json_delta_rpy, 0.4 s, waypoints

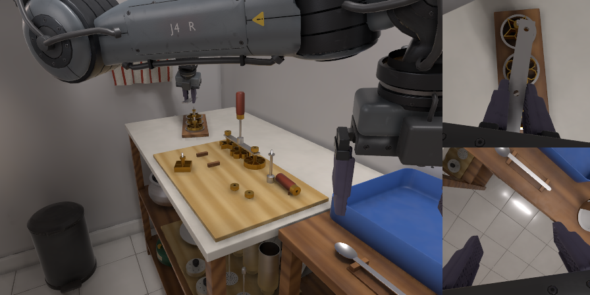R 529 -377 238, 9 13 -99, 96 -28 5, 94. L 222 582 139, -2 44 -90, 98 -15 -10, 22. Base. Camera 347 -641 417, 0 92 -38, 100 -1 -3

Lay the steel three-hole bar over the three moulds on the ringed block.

{"right": {"position": {"x": -0.1, "y": 0.2, "z": -0.1}}, "left": {"position": {"x": 9.1, "y": 38.6, "z": -31.8}, "rotation": {"roll": 5.9, "pitch": -6.3, "yaw": 13.2}, "grip": 0.00}}
